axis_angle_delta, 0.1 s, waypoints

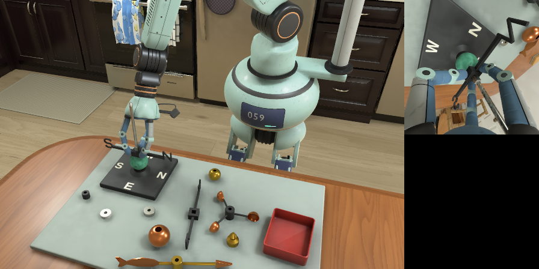R 392 -286 103, 48 0 -88, 88 0 48, 26, tips 0 -17 133, 20 12 150, -20 12 150. Base. Camera 1069 143 720, -76 -27 -59, -33 94 -1

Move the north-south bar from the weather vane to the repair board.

position: -0.1 -0.1 0.0; rotation: -0.16 -0.56 0.81 0.9; gripper: 1.0; thumb: 0.0 0.0 0.0; index: -0.9 -0.6 -0.2; middle: 0.9 -0.6 -0.3
base: 0.0 0.0 0.0
